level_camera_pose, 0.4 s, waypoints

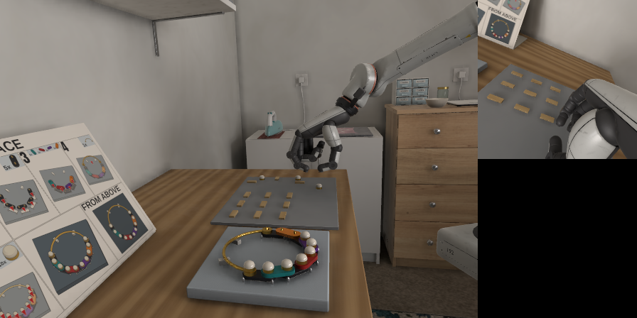R 192 261 942, -10 97 -20, -93 -2 36, 9, tips 24 45 154, 25 88 157, 9 62 105, -14 57 94, -31 56 84. Base. Camera 334, -1 22 98, 100 6 0
R548565485490597480407498536009t500500500i500500500m500500500r500500500l500500500 B500500500

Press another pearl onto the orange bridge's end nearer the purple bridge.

R557572499490598482410499544008m500499499
